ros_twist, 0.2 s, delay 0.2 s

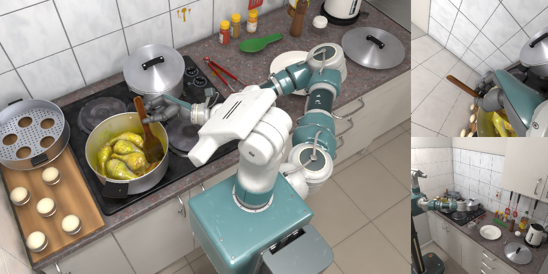R 467 56 246, 0 100 -3, 100 0 0, 2, tips 13 38 124, 22 55 124, 3 54 124, -10 43 56, -22 42 51. Base. Camera -182 248 1084, 49 -30 -82, -52 -85 -1

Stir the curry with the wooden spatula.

twist: {linear: {x: -0.002, y: -0.002, z: -0.002}, angular: {x: 0.00, y: 0.00, z: 0.00}}
gripper: {position: 0.000}
thumb: {thumb_x: 0.000, thumb_y: 0.000, thumb_z: 0.000}
index: {index_x: 0.000, index_y: 0.000, index_z: 0.000}
middle: {middle_x: 0.000, middle_y: 0.000, middle_z: 0.000}
ring: {ring_x: 0.000, ring_y: 0.000, ring_z: 0.000}
little: {little_x: 0.000, little_y: 0.000, little_z: 0.000}
cmd_vel: {linear: {x: 0.000, y: 0.000}, angular: {z: 0.00}}
